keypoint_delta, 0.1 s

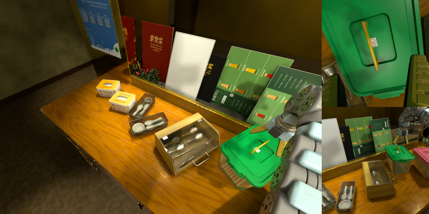R 444 535 319, -3 100 4, 48 5 -88, 92. Head 36 45. Camera 805, 0 71 71, 100 0 0

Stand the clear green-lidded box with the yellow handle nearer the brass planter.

R493479492498500500498500500
